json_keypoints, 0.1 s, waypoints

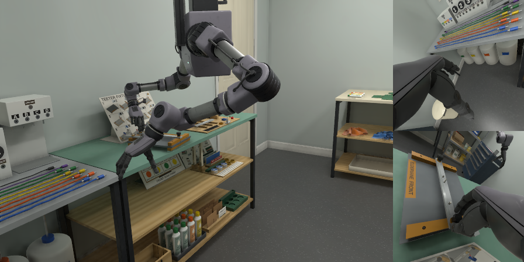R 316 -451 77, 0 0 -100, -25 97 0, 27, tips 15 26 124, 22 67 125, 5 68 125, -11 40 66, -27 38 59. L 320 390 133, 0 0 -100, -100 0 0, 96, tips 15 12 123, 26 -105 124, 5 -106 125, -16 -106 122, -40 -102 103. Base. Camera 284 1428 541, -16 -95 -26, -98 17 -4
{"right": {"points": [316.5, -450.9, 196.7, 321.8, -473.6, 76.6, 310.1, -427.9, 76.7], "thumb": [15.4, 25.6, 124.4], "index": [22.3, 67.4, 125.1], "middle": [5.0, 68.2, 125.5], "ring": [-11.3, 40.1, 66.0], "little": [-27.0, 37.6, 59.2]}, "left": {"points": [320.4, 389.8, 253.2, 262.5, 389.8, 133.2, 378.5, 389.8, 133.2], "thumb": [15.0, 12.0, 123.1], "index": [25.9, -105.4, 124.4], "middle": [5.0, -106.2, 125.3], "ring": [-16.1, -106.3, 121.7], "little": [-39.7, -102.0, 103.2]}, "base": [0.0, 0.0, 0.000]}

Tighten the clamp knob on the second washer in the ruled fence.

{"right": {"points": [316.5, -449.8, 195.9, 320.6, -469.5, 76.0, 311.7, -432.0, 75.8], "thumb": [15.4, 30.1, 124.4], "index": [22.3, 63.9, 125.1], "middle": [5.0, 63.8, 125.5], "ring": [-11.5, 40.6, 65.7], "little": [-27.4, 37.9, 59.5]}, "left": {"points": [320.4, 389.8, 253.4, 262.4, 389.7, 133.4, 378.4, 389.7, 133.4]}, "base": [-0.2, 0.0, 0.000]}
